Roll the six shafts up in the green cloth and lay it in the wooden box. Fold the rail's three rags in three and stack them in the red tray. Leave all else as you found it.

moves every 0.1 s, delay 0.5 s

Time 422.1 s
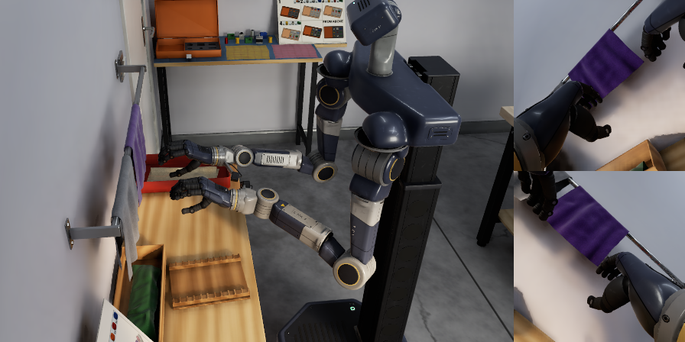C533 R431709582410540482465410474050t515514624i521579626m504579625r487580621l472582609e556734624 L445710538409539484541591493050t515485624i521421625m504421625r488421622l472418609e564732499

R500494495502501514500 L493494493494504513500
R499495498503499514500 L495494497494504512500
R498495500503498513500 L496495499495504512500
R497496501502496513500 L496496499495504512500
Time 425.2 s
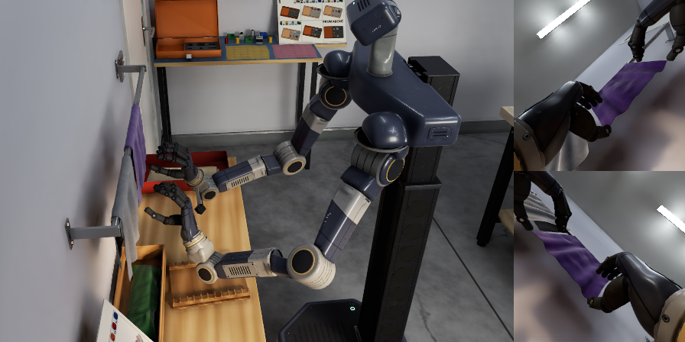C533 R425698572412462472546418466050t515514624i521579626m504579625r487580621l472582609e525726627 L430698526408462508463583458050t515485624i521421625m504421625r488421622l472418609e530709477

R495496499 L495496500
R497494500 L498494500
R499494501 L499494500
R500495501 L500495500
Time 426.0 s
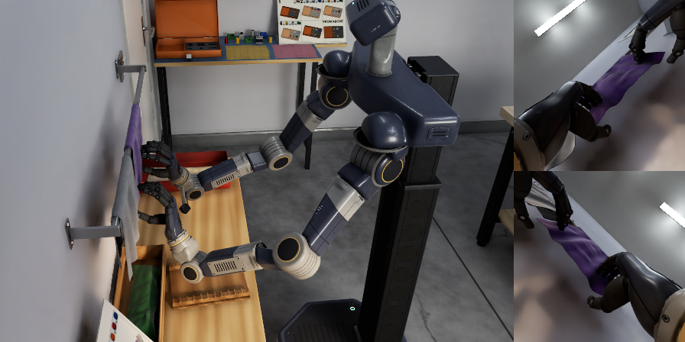C533 R414696571412462472546418467050t515514624i521579626m504579625r487580621l472582609e515720624 L421696525408462508462583458050t515485624i521421625m504421625r488421622l472418609e523706482

hold
hold
L502499501
hold
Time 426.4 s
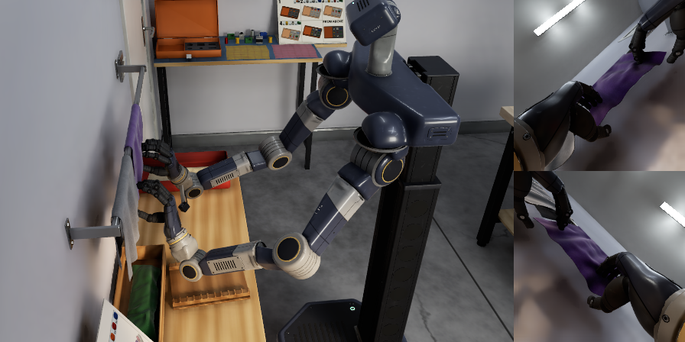C533 R414695571412462472546418466050t515514624i521579626m504579625r487580621l472582609e515720624 L421695525408462508463583458050t515485624i521421625m504421625r488421622l472418609e523706481

L502499501
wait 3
Rt500506500i500495500m500495500r500495500l500494500 Lt500494500i500505500m500505500r500505500l500504500
L502499500
Rt500506500i500494500m500495500r500495500l500494500 Lt500494500i500505500m500505500r500505500l500504500
Rt500504500i500494500m500495500r500495500l500494500 Lt500496500i500505500m500505500r500505500l500504500
Rt500504500i500494500m500495500r500495500l500494500 Lt500496500i500505500m500505500r500505500l500505500
Rt500504500i500494500m500495500r500495500l500494500 Lt500496500i500505500m500505500r500505500l500505500
Rt500504500i500494500m500495500r500495500l500495500 Lt500496500i500505500m500505500r500505500l501505500
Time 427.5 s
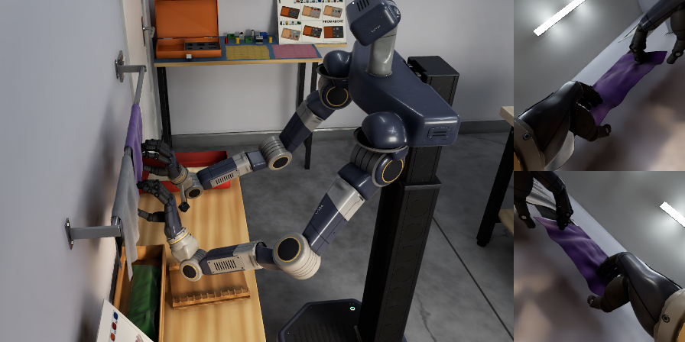C533 R414695571412462472546418466042t515519625i521576626m504576625r488576621l472577609e515720624 L421695525408462508463583458042t515481624i521424625m504424625r488424622l472422609e523706481

Rt499505500i500494500m500495500r500495500l500495500 Lt500496500i500505500m500504500r500505500l501505500
R502498501t499505500i500493500m500495500r500495500l501495500 Lt500496500i500505500m500505500r500505500l500505500
R503498501t500505500i500493500m500495500r500495500l501495500 L502498500t500495500i500505500m500505500r500505500l500505500
R504498500t500505500i500493500m500495500r500495500l500495500 L503498501t500495500i500505500m500505500r500505500l500505500
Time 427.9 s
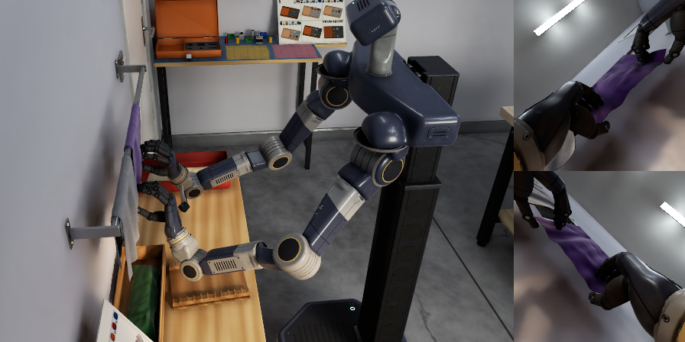C533 R414695571412462472546418466031t516523625i521568626m504570625r488570621l472570609e515720624 L421695525408462508463583458031t515476624i521430625m504430625r488430622l472427609e523706481

Rt500505500i500493500m500495500r500495500l500496500 L504498501t500495500i500505500m500505500r500505500l500506500
R504499501t500505500i500493499m500495500r500495500l500496500 L505498500t500495500i500506500m500505500r500505500l500506500
R505498501t500505500i500493499m500495500r500495500l500495500 L505498500t500495500i500506500m500505500r500505500l500506500
R506498501t500505500i500494499m500495500r500495500 L506499501t500495500i500506500m500505500r500505500l500506500
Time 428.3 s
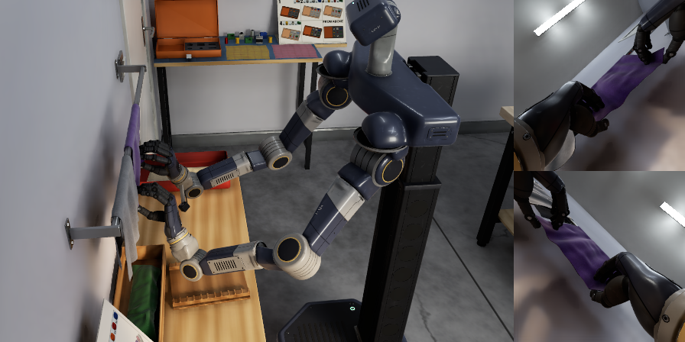C533 R414695571412462472546418466018t515529625i521560626m504563625r488563621l473563609e516720625 L421695525408462508463583458020t515472625i521437625m504436625r488437622l472433609e523706481

R507499501t500506500i500495499m500495500r500495500l500495500 L507499501t499495500i500506500m500505500r500505500l500506500
R507499501t500506500m500495500r500495500l500495500 L506498501t499495500i500506499m500505500r500505500l500506500
R505499501t500508500m500495500r500495500l500495500 L505498501499500501500t500495500i500507498m500505500r500505500l500506500
R504499501t501504499i500498499m500494500r500495500l500496500 L504499501t500493499m500505500r500505500
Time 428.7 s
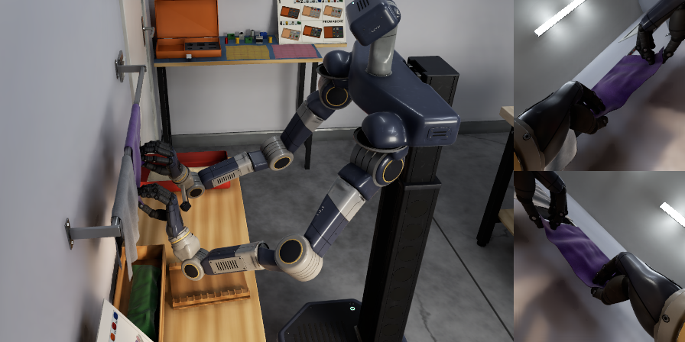C533 R415695571412462472546418466004t515535625i521552626m504557625r488557622l472558609e517721625 L423695525408462508463583458007t516465625i521444626m504443625r488443622l472441609e525706480

Rt501508497i499495498m500499499r500496500 Lt501492499m500505500
Rt502513495i499492497m501497498 Lt501494498i499503499m500501499
Rt502517495i499492497 Lt501489496i499506498m501503498
Lt502485495i499509497m501504497
